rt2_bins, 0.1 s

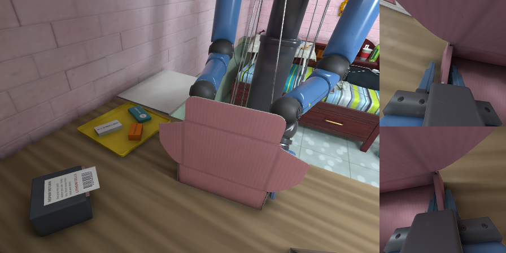R 564 -184 827, 55 -1 -84, -2 -100 0, 13. L 564 47 828, 55 0 -83, 0 -100 0, 34. Base. Camera 992 -31 1300, -77 -26 -58, -35 93 5

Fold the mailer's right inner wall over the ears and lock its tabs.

0 128 128 128 128 128 128 162 128 128 128 128 128 128 163 128 128 128
